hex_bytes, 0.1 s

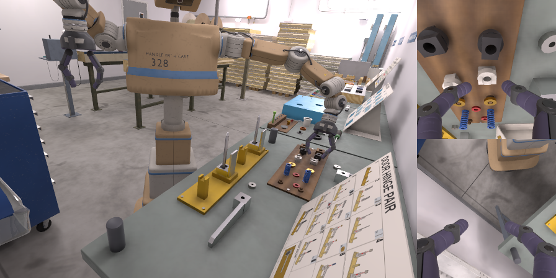R -376 164 700, 0 100 0, 100 0 7, 50, tips 0 -33 146, 0 33 147. L 514 433 862, -24 91 -34, 82 0 -57, 41, tips 0 29 146, 0 -28 147. Base. Camera 1311, 3 42 91, 100 -8 0

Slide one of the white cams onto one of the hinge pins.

8008008008008008009B08008008008008008007FC804847800800800AC5800800800800800800800800800
